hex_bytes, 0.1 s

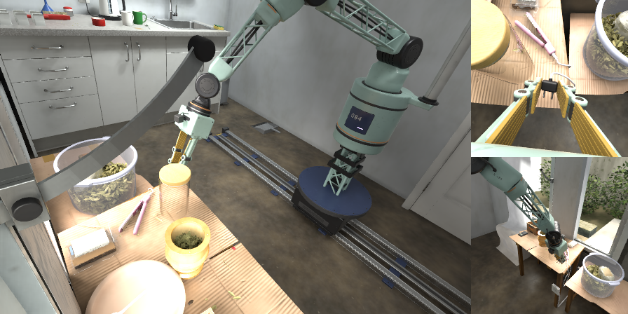R -145 610 755, -27 91 -32, -61 10 79, 35. Base. Camera 698, 8 56 82, 99 -14 0

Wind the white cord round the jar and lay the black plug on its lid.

8737ED6F8813800803D9D800800800
